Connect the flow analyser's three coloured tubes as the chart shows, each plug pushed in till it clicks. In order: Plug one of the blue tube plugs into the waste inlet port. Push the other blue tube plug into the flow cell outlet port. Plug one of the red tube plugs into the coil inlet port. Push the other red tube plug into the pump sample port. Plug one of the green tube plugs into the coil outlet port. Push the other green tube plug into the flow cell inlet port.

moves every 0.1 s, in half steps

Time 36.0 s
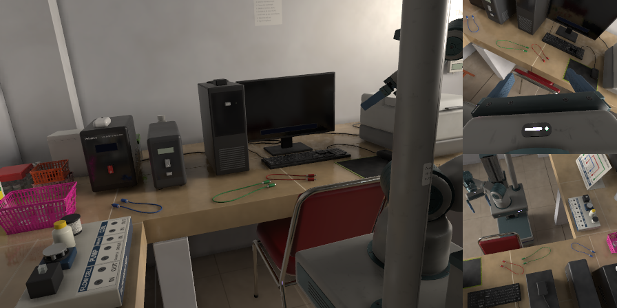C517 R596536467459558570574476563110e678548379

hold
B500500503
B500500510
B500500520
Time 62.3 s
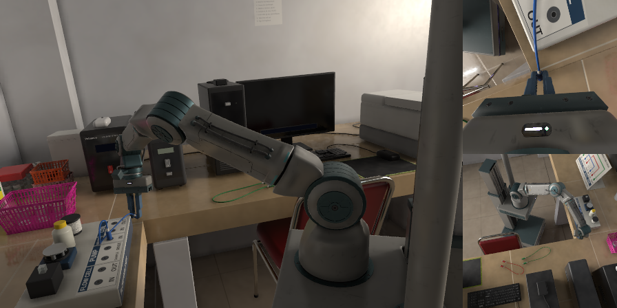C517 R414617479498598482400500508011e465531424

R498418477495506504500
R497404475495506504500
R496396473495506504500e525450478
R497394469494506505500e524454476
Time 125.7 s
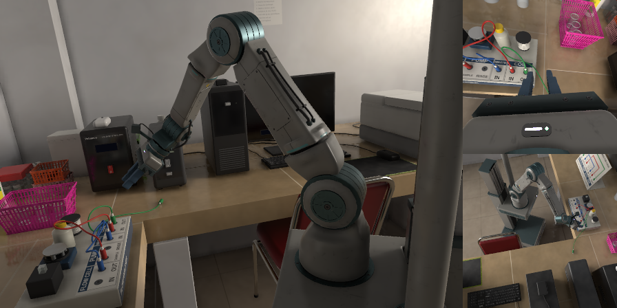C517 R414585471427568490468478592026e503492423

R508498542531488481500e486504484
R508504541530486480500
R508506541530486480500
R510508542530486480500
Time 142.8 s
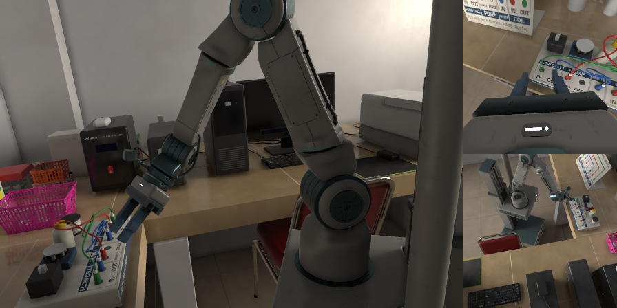C517 R432586400441568456440500580047e519481398

R526440523518500476503
R517456518514500483500
R511474510508500490500
R504490505
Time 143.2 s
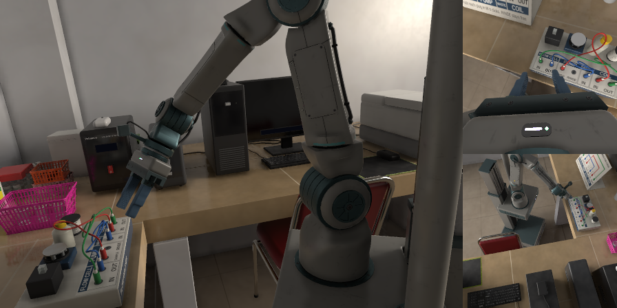C517 R436576404450578463440500580050e532478399

hold
hold
hold
hold
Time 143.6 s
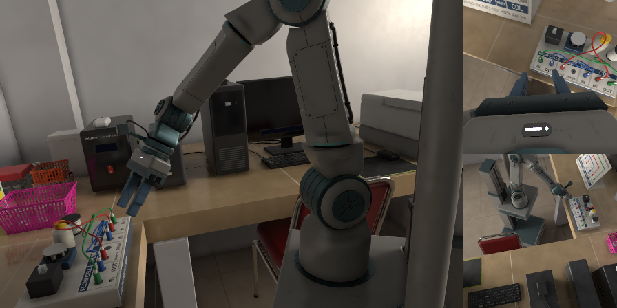C517 R436576404451579463440500580050e532478399

hold
hold
hold
hold
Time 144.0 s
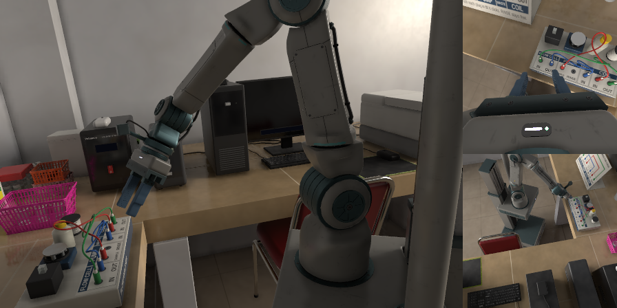C517 R436576404451579463440500580050e532478399

hold
hold
hold
hold
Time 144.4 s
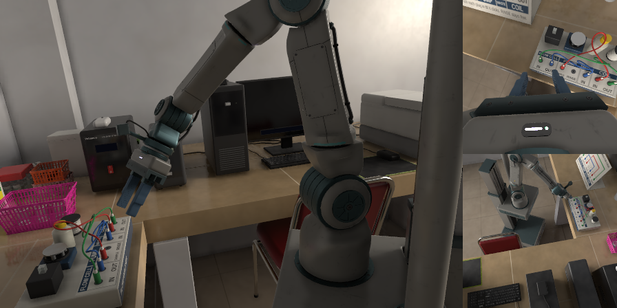C517 R436576404451579463440500580050e532478399

done
